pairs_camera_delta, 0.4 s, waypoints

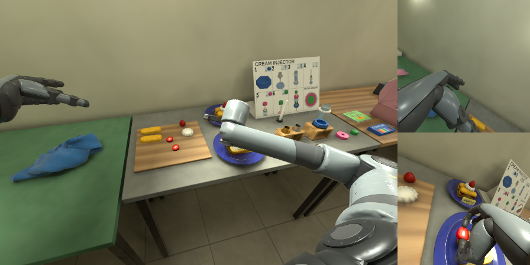R 116 25 687, -6 76 64, 31 -60 74, 14, tips 17 24 107, 26 66 110, 6 44 73, -13 40 66. L -309 -89 380, 45 -5 89, 83 39 -40, 96, tips 17 13 122, 29 -106 123, 6 -107 125, -18 -107 121. Base. Head -23 39. Camera 503, 0 -78 -63

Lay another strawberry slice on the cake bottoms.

R: position x=+19 y=+0 z=+7 rotation rx=+0.1 ry=+0.1 rz=+0.0 grip=-2 thumb thumb_x=+1 thumb_y=+1 thumb_z=+0 index index_x=+0 index_y=-2 index_z=-1 middle middle_x=+0 middle_y=+0 middle_z=-1 ring ring_x=+0 ring_y=+0 ring_z=+0 | L: position x=+0 y=+0 z=+0 | base forward=+0 left=+0 turn_left=+0.1
